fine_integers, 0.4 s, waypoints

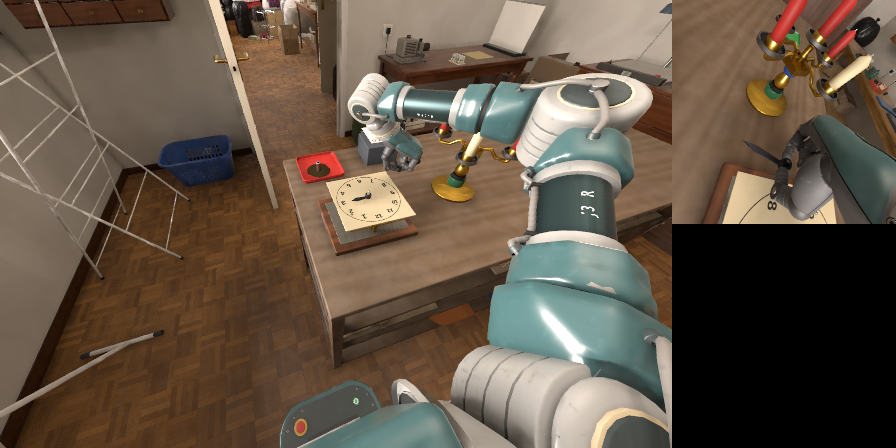R 546 -367 969, -1 0 -100, -31 -95 0, 4, tips 18 33 106, 18 59 108, 6 45 63, -10 42 56, -22 42 51. Base. Head -20 50. Camera 126 -31 1356, 60 -22 -77, -34 -94 0
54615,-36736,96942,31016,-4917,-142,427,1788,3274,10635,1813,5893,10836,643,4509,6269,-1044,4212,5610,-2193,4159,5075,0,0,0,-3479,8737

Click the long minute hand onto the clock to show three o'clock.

54023,-34903,97233,28839,-12515,-292,0,1790,3735,10382,1940,5207,10511,645,4428,6324,-1066,4234,5587,-2154,4158,5068,2,1,3,-3475,8731
